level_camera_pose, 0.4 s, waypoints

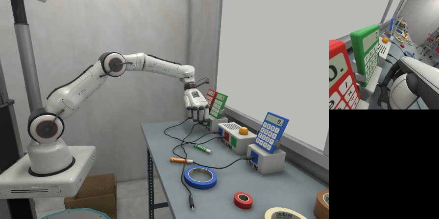R 194 366 985, 12 99 2, 18 0 -98, 0, tips 25 54 153, 26 79 156, 10 64 89, -15 61 79, -31 59 72. Base. Camera 401, 0 27 96, 100 0 0
R548592496512599502518500402000t500500500i500500500m500500500r500500500l500500500 B500500500

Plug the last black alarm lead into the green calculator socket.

R549591497512599502516500401000t504522488i505478486m500499500r500501500l501500500
